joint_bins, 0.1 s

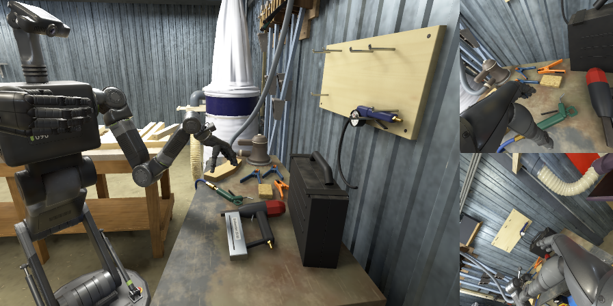R joints 57 39 -24 107 -81 56 -105, 467 -71 460, -26 97 -3, 96 25 -14, 96, tips 15 -12 123, 21 106 124, 4 106 125, -13 107 122, -28 104 102. L joints 26 6 24 117 -28 -106 41, 429 454 141, 23 -5 -97, -20 -98 0, 96, tips 15 12 123, 21 -106 124, 4 -106 125, -13 -107 122, -28 -104 102. Torso joints 309. Camera 1043 -242 522, -61 72 -33, 76 64 0

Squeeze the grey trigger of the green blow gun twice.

128 128 128 128 128 128 128 255 128 128 128 128 128 128 128 128 128 128 128 128 128 128 128 126 127 128 128 128 130 129 255 128 124 129 128 132 129 128 133 128 128 133 128 128 131 130 128
